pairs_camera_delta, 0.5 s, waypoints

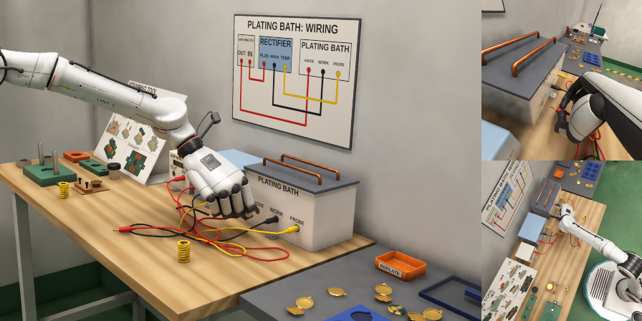R -3 137 1341, 26 84 47, 62 23 -75, 0, tips 23 52 155, 26 78 157, 9 64 89, -14 61 79, -31 59 72. Base. Camera 1323, 2 -96 -26

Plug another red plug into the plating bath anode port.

position x=+2 y=+4 z=+2 rotation rx=-0.2 ry=+1.0 rz=+0.2 grip=+1 thumb thumb_x=+4 thumb_y=+18 thumb_z=-10 index index_x=+3 index_y=-16 index_z=-9 middle middle_x=+0 middle_y=+1 middle_z=-2 ring ring_x=-1 ring_y=+1 ring_z=-1 little little_x=+0 little_y=+0 little_z=+0 | base forward=+0 left=+0 turn_left=+0.0
